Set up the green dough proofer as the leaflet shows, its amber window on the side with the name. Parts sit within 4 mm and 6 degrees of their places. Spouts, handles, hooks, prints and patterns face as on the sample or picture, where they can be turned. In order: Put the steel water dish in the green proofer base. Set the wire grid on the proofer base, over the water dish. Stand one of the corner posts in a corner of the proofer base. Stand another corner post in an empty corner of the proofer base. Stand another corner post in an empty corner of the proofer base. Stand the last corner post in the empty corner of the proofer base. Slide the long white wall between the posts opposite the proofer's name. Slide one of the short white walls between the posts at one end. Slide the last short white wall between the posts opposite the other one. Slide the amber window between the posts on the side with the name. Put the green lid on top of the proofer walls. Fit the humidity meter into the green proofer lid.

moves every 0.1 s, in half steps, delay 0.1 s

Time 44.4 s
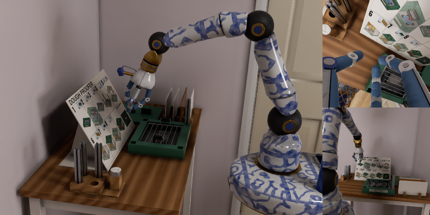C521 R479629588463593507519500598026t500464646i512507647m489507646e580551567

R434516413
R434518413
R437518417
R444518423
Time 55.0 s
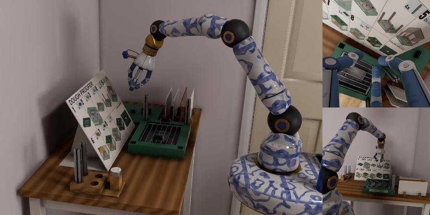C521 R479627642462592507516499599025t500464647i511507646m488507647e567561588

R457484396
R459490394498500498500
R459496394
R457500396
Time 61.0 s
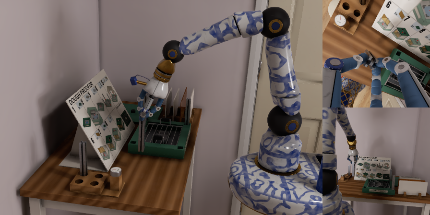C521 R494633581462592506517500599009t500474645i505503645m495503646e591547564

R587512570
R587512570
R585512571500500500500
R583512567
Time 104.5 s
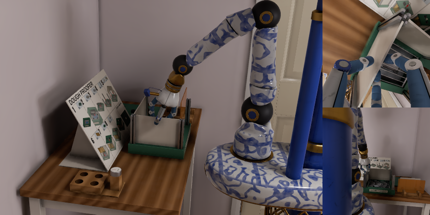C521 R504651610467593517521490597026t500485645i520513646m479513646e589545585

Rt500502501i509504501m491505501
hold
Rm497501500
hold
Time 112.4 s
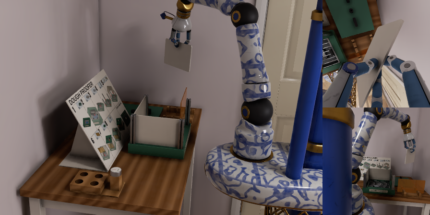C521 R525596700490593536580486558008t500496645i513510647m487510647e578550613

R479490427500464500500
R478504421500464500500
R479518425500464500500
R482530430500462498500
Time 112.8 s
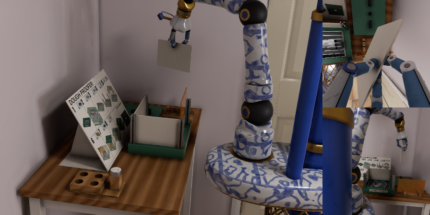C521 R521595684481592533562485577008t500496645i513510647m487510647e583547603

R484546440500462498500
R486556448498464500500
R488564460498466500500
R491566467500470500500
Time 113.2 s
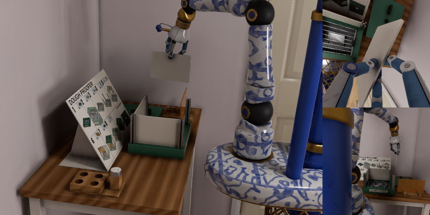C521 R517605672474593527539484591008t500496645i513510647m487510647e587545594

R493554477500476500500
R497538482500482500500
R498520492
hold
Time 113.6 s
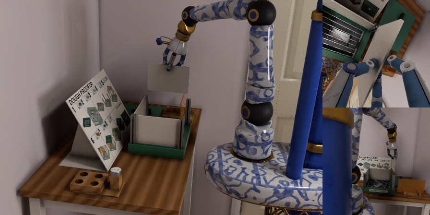C521 R516616667470593523524484596008t500496645i513510647m487510647e587545592

hold
R500512498
R500526498502502500500
R500520498
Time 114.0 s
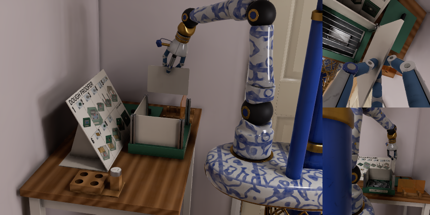C521 R516618667470593523524484596008t500496645i513510647m487510647e587545593

R500506498
hold
hold
R500498502502500500500
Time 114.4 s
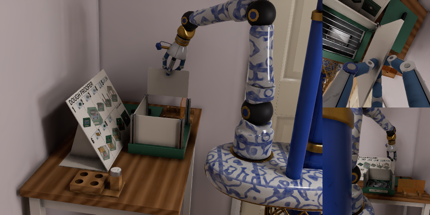C521 R516620667470592524525483595008t500496645i513510647m487510647e587545593

R498500502502502500500
R498500500502502500500
hold
hold
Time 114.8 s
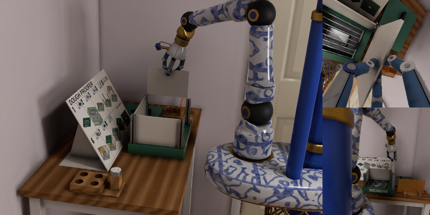C521 R515620667471592525525482595008t500496645i513510647m487510647e587545593

R502500500
R502504500
R502512500
R500518500
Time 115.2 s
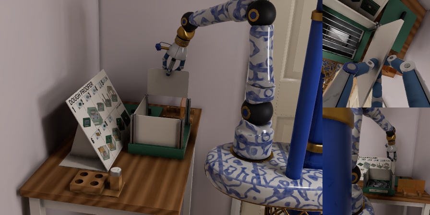C521 R516620667471592526525482595008t500496645i513510647m487510647e587545592

R500522500
R500520498
hold
R500502500
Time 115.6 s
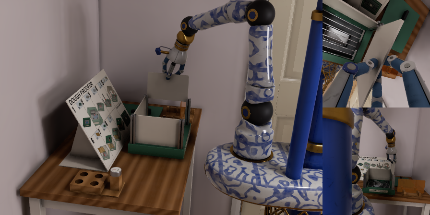C521 R515625667471592525525482595008t500496645i513510647m487510647e587545593

hold
hold
R500518500
R500540500
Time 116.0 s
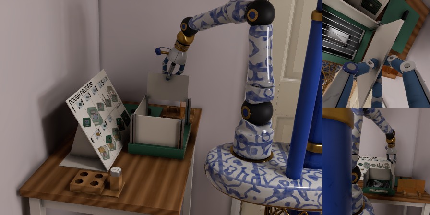C521 R515625667471592526525482595008t500496645i513510647m487510647e587545593

R500554500500498500500
R500558500
R500550502
R500540502
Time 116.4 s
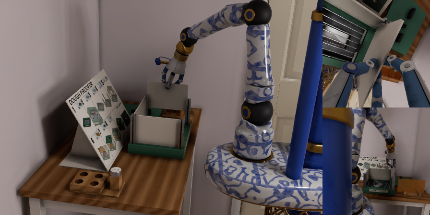C521 R515637667471592525525482595008t500496645i513510647m487510647e585545597

R502522500
hold
hold
hold
R498516500
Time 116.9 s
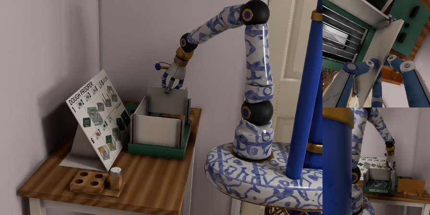C521 R516641667471592525525482595008t500496645i513510647m487510647e584546599

R498532500500498498500
R498538500
R500534500
R500530500
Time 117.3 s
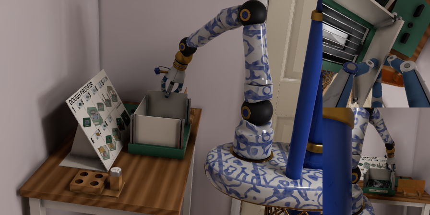C521 R515646667471593525524482595008t500496645i513510647m487510647e582547602

R500522500
R502512500
hold
R500500500
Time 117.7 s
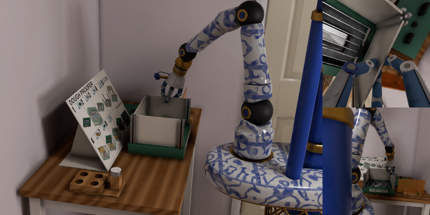C521 R515651667471592525524482595008t500496645i513510647m487510647e580547604

hold
Rt500501498i507504500m493504500
Rt500492499i506504499m494504499
Ri506503499m494503499
Rt500492499i507502499m493502499
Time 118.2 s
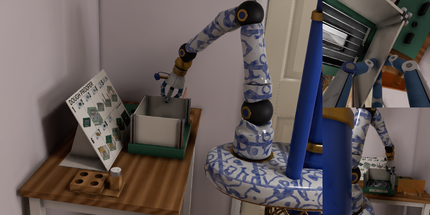C521 R515651667471592525524482595015t500494644i516513647m484512647e580547604

Rt500496501i509503500m491503500
Rt500498502i510504500m490504500
Ri509504501m491504501
hold
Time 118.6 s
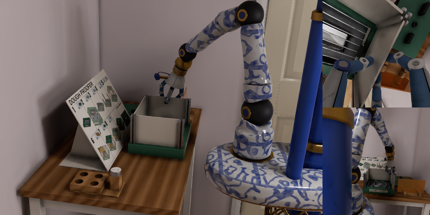C521 R515651667471592525524482595033t500486645i525516646m475516646e580547604

Rt500500501i503501500m497501500
hold
hold
R500478500
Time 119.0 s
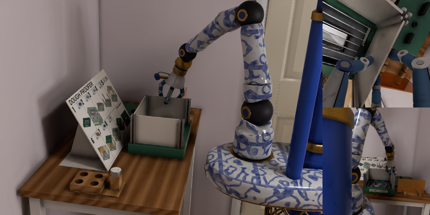C521 R515651667471592525524482595040t500486647i530518646m469518647e580547604

R502458502
R505452507500492500500
R507460517497484496500
R511474524497474494500
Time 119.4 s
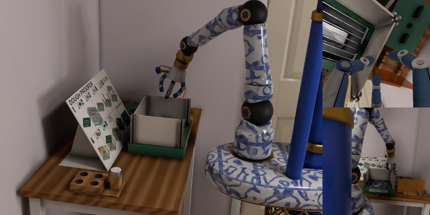C521 R516643668470593524520482596041t500486647i531518646m469518647e583546601

R514484528498468492500
R516490531498464492500
R516490531498464492500e505508534
R518492531500464492500
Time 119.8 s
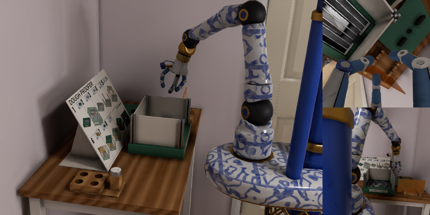C521 R519640674471595515496483598041t500486647i531518646m469518647e582547605

R518492531500464492500
R516496531501464494500
R517498533503464493500
R518496531502464491500
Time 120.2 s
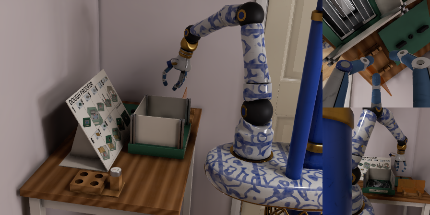C521 R523639681473596508469483594041t500486647i531518646m469518647e583549612

R516498531502464491500
R516500531503464493500
R516500531505464493500
R516500531505464493500
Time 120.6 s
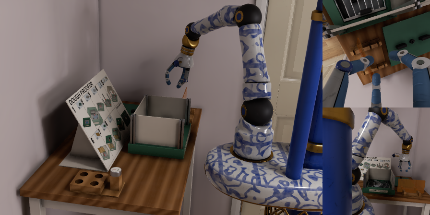C521 R527639687477597503444484582041t500486647i531518646m469518647e583552619

R516500531505464493500
R516502529505464495500
R518504529507466495500
R518506529507466495500
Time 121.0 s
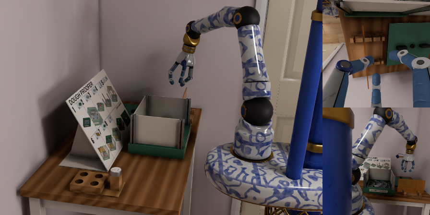C521 R530639693481598501424484563041t500486647i531518646m469518647e583555625

R516506529507464495500
R516508529507464495500
R516510529507464495500
R514510528507466496500
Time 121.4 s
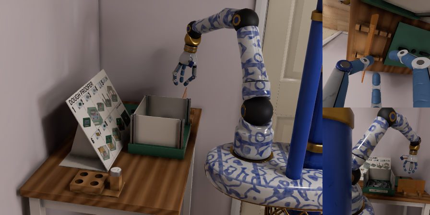C521 R534640700485599502410485540041t500486647i531518646m469518647e583557630

R513510524506470497500
R512508518506476497500
R509506513504484499500
R504502507502492500500
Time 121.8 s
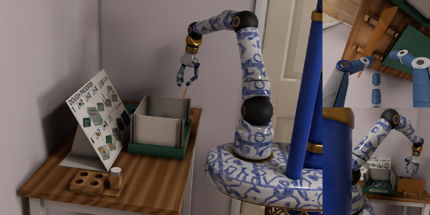C521 R537643704487599503403486520041t500486647i531518646m469518647e584560634

hold
hold
hold
R498524498t500489500i491494500m509495500
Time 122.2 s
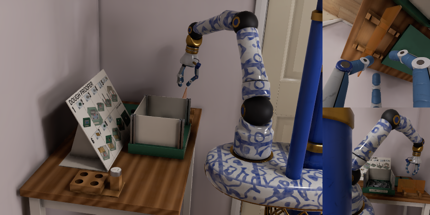C521 R537643705487599503403486518041t500486647i531518646m469518647e584560635

R496548499
R496562499
R498562498e502514520
R502556498
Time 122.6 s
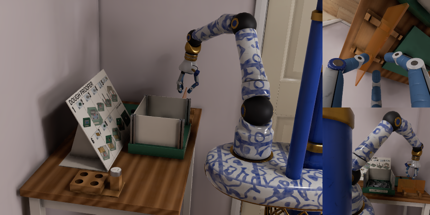C521 R536653705487599503403486518035t500476647i522513646m478513647e583562637

R506542499
R506524499
hold
hold
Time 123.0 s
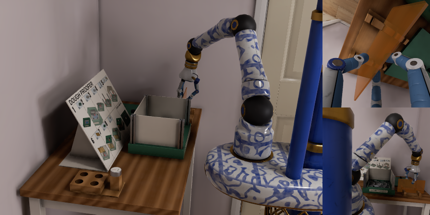C521 R537660705487599503403486519034t500475647i522512646m478513646e584564640

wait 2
Rt500510500i493496501m507496501
Rt500511500i494497501m506496501
Rt500512499i493496500m507496500
Rt500514496i494497499m506496499
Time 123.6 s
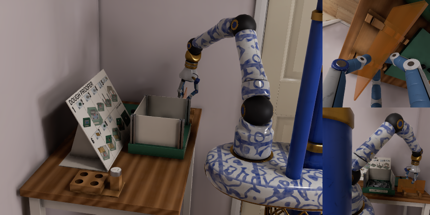C521 R537660705487599503403486518023t500483647i518510647m482511648e584564640

Rt500513496
Rt500511496
Rt500515494i496496499m504496499
Rt500516493i494493498m506493498
